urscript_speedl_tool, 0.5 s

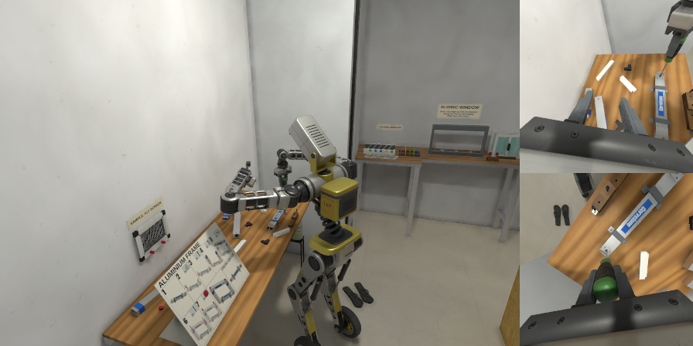R 100 872 1863, 0 100 0, -84 0 -54, 28. L -132 771 1689, -4 62 79, 88 39 -27, 48. Base. Camera 1061, -2 39 92, 100 6 0

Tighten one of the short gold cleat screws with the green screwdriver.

speedl(in_tool([0.000, -0.001, 0.005, 0.00, 0.01, 1.75]), a=5) # right
rq_move(255) # right
speedl(in_tool([0.000, 0.000, 0.000, 0.00, 0.00, 0.00]), a=5) # left
rq_move(144) # left
set_base([0.000, 0.000, 0.000])
